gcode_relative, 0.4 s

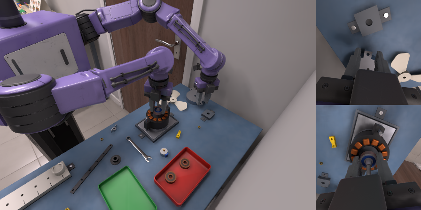R 464 133 98, 0 0 -100, -99 -14 0, 35. L 608 324 43, 0 0 -100, -79 -61 0, 32. Base. Camera 646 -289 544, -29 67 -68, 91 41 1

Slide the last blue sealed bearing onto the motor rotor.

T1 G91 G1 X-1.0 Y-0.2 Z-8.4 A0.0 B0.0 C0.0 S0.0
